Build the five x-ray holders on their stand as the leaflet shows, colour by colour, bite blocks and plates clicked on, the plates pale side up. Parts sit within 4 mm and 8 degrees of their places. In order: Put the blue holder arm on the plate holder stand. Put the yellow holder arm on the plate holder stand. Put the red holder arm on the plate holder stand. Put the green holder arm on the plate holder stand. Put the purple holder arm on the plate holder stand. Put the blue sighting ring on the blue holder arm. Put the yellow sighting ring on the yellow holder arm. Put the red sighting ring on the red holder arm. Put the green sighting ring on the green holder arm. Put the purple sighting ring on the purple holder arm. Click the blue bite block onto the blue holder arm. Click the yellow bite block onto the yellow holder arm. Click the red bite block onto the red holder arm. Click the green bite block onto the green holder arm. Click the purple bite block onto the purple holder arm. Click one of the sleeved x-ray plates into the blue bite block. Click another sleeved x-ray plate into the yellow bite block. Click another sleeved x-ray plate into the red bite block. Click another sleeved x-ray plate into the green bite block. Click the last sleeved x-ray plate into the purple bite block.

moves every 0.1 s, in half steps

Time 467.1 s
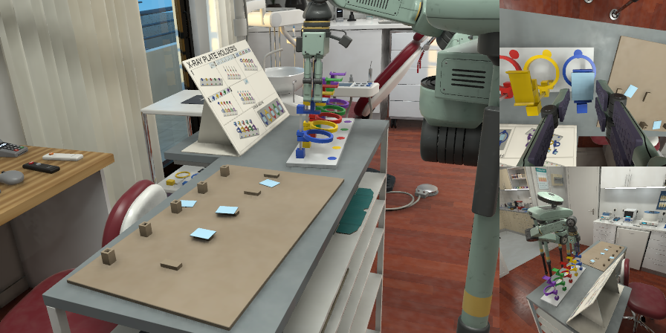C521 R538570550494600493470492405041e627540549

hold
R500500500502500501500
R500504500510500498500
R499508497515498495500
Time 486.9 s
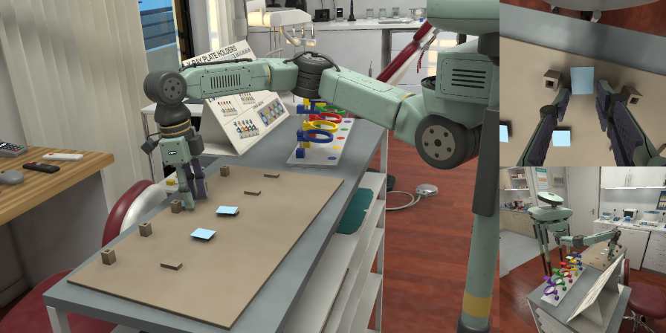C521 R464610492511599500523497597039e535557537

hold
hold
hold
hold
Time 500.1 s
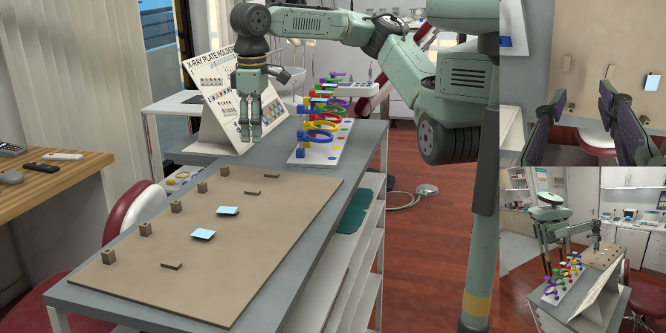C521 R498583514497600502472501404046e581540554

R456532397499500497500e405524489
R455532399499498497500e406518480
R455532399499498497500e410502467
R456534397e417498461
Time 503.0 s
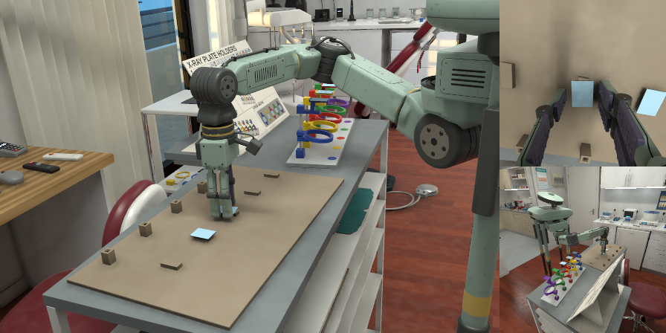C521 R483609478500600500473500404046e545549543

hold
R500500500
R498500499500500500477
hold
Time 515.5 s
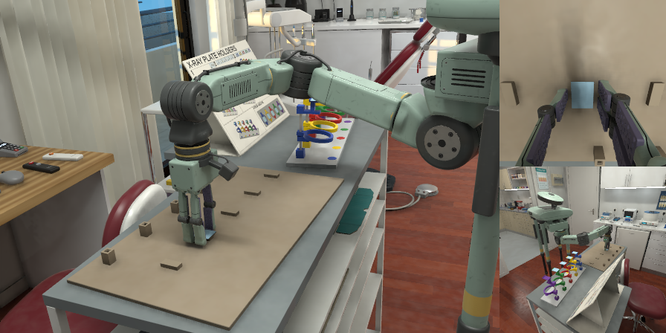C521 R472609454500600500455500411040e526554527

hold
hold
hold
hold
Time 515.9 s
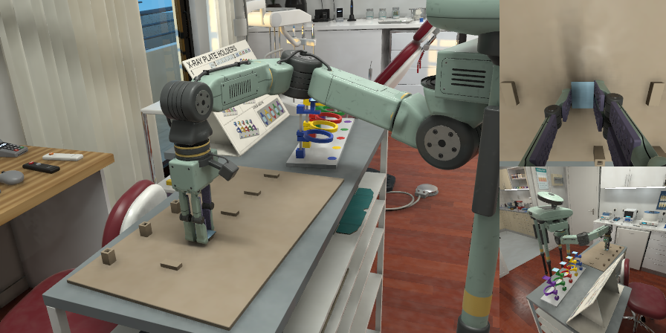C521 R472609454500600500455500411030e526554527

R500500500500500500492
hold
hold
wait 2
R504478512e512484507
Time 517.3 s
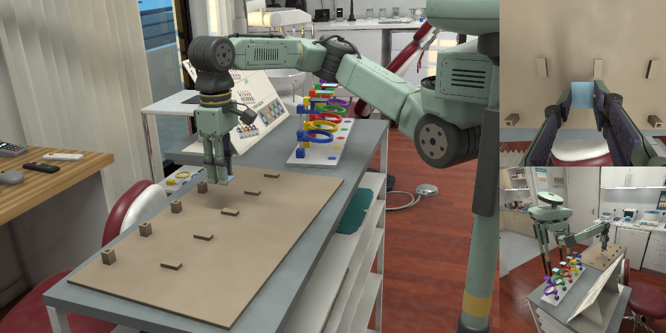C521 R482594490499600500457499410030e549550546

R530478606502496501500e572504541
R530478604e569500533
R529476603501496498500e565500527
R530476606e564502524
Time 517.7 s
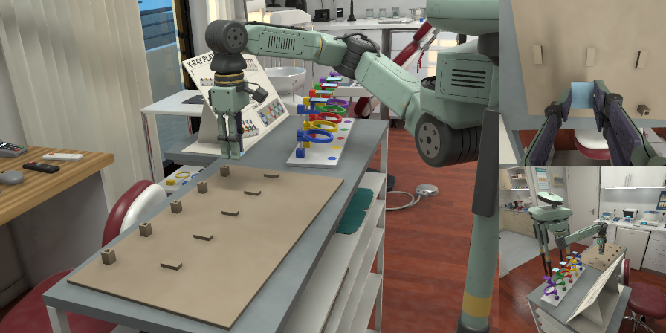C521 R488589512499600499459499409030e564551554

R530478604502498501500
R530476604502498501500e566488514
R533476603502496501500e567472506
R538476602e563478505
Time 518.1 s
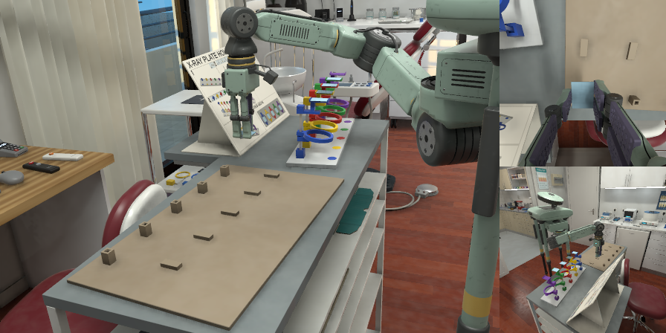C521 R495584534498600500461499408030e578549557

R541476599502496501500e555496508
R545476599e553502507
R551476597e550502506
R555476592503498499500e551498502
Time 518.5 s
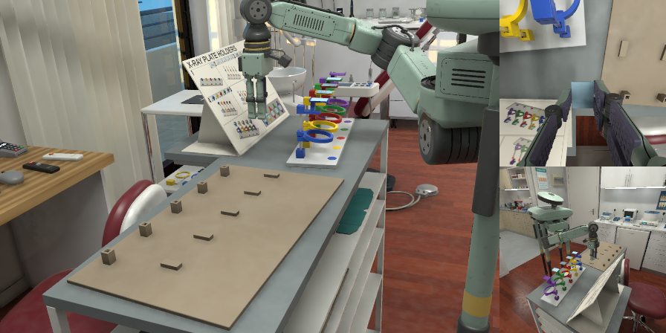C521 R505579555498600500463499407030e590548559

R558476589502496501500e558476492
R563476587502496501500e561474489
R569474585500496500500e553486492
R569476583e545498495
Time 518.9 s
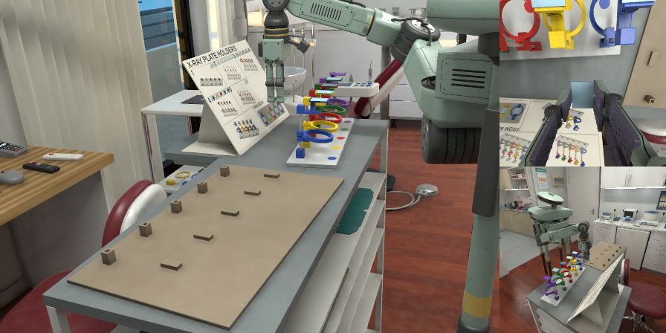C521 R518574573497600500466499406030e601545558

R572476582501498498500e544500494
R573476580502496501500e539500495
R573476580e533498494
R574478583502498501500e526498496
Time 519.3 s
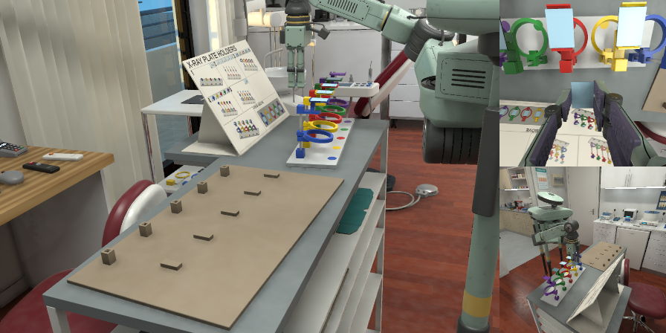C521 R533569590496600500468499405030e610545557

R571478579503498499500e518494494
R573476580503496499500e510492496
R571476579e504490495
R572478582e497488497
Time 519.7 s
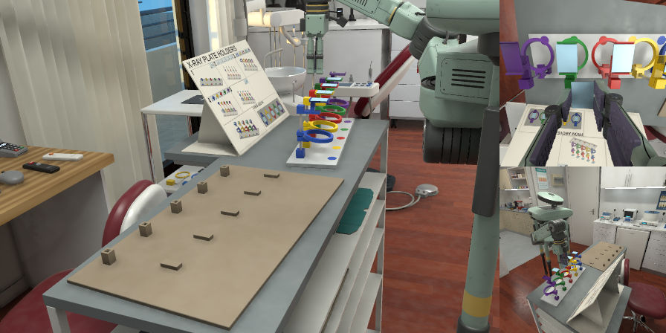C521 R547564606497600501470499405030e612544556

R571480579e488488497
R569486579503498499500e481488499
R566494575e476492501
R551512560e483502504
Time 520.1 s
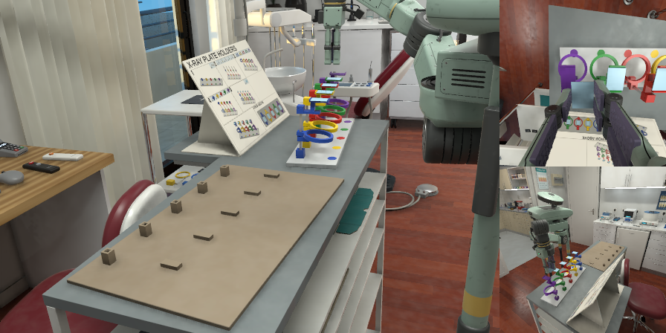C521 R563562624496600500470499404030e608542556

R533526540e496510505
R514522519
R504510506
R499500502500500500500
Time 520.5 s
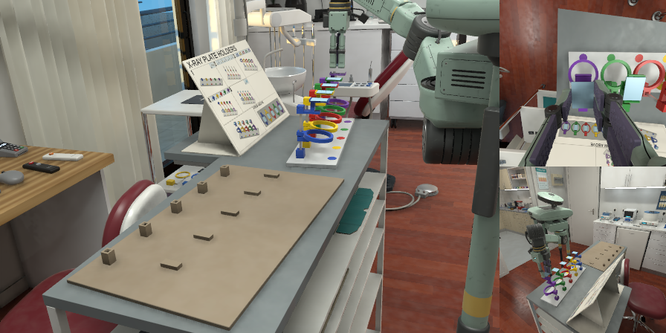C521 R566565628497600501470500404030e608543556

hold
hold
R499520497
R497536497500502500500
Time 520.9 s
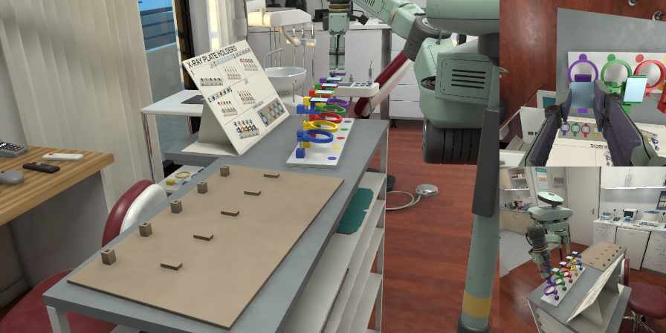C521 R566568627497600501470500405030e609544556

R498536499
R500526500
R500522500
R497522501
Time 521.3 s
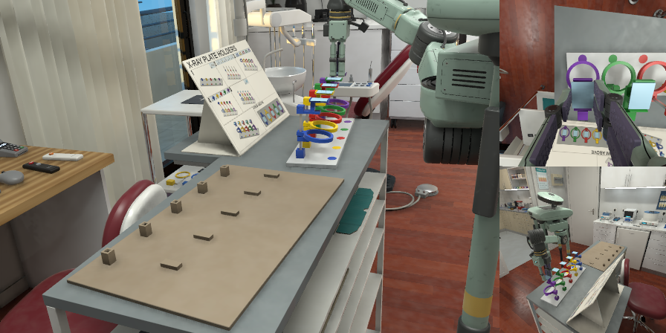C521 R566571627497600502470500405030e612548557

R497524503
R496520505
R496512505
R496504505
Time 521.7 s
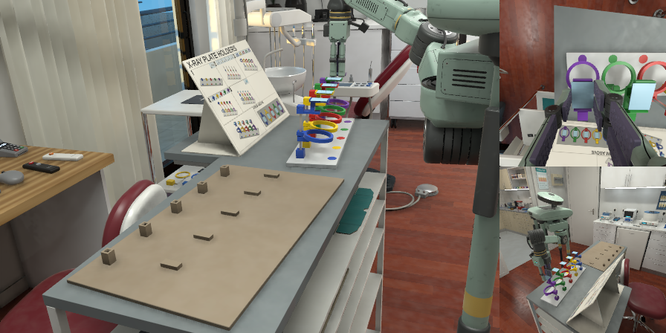C521 R566572627497600501470500405030e612548557

R497496503
R497488501
R500488500
hold
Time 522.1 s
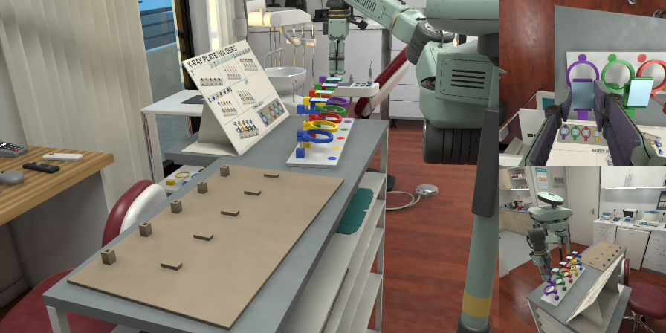C521 R565570627497600501470500405030e610547557

R500496500
R500498500
hold
hold
R500508500
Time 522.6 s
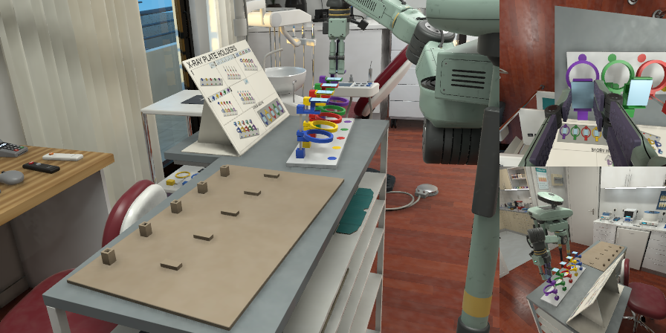C521 R565570627497600501470500405030e611547557

R500514500
R500512500
R500504500500500500516
hold
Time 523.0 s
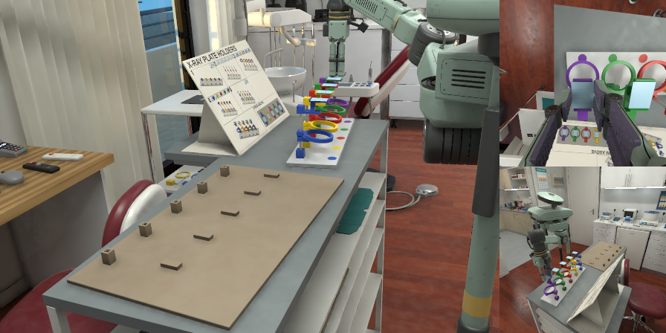C521 R566571627497600501470500405030e612548557

hold
hold
hold
hold
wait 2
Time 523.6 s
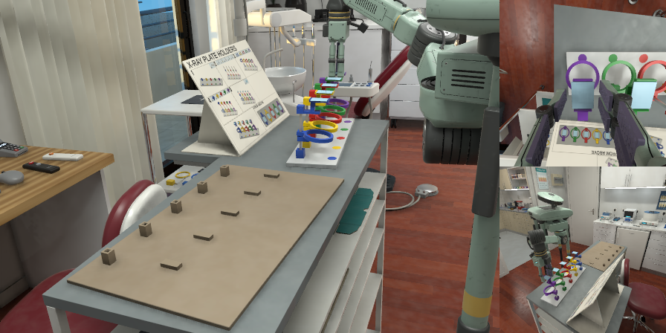C521 R565572628497600501470500405046e612548557

R501478498e493484495
R501456492e489470491
R505446467e515470485
R510454439e550480480
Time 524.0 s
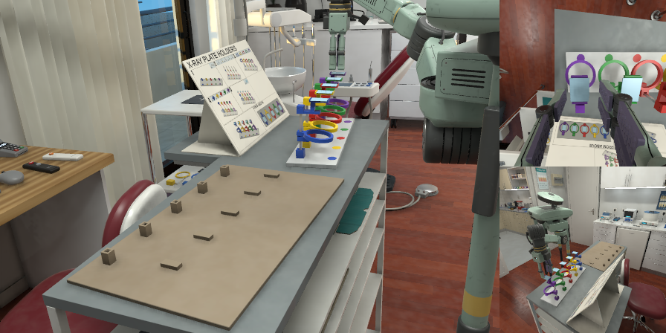C521 R566565625497600501470500405046e612544556

R517464418e575482471
R519474408e578486468
R517484418e566490471
R510488439e547496476
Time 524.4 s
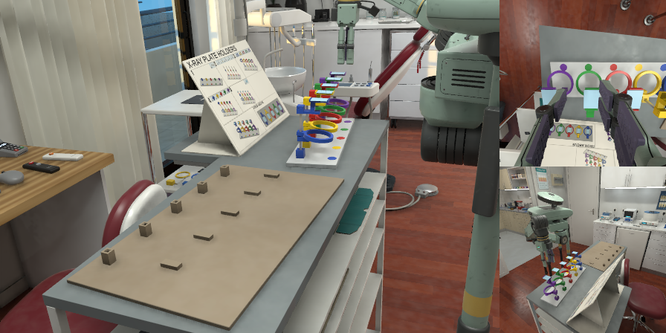C521 R569559607497600502470501405046e627541550

R506494466
hold
R501502498
R500502500
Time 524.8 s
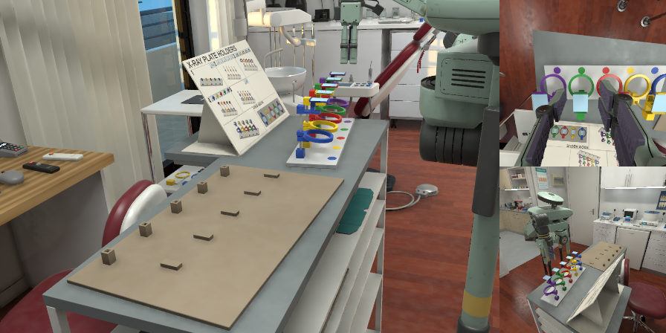C521 R570558603497600502470500405046e630540548

hold
hold
hold
hold
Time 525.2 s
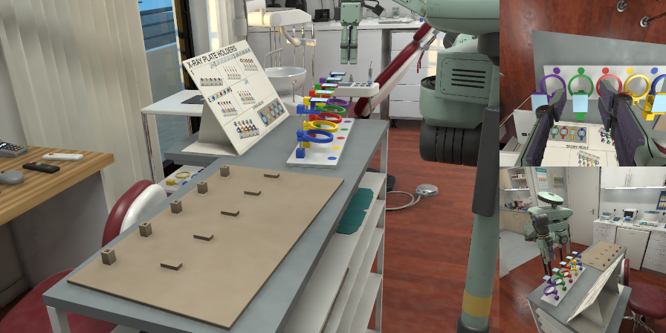C521 R570558603497600501470500405046e630540548

hold
hold
hold
hold
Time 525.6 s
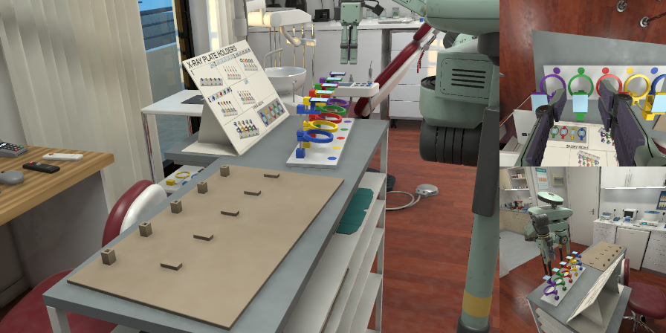C521 R570558603497600501470500405046e630540548

done
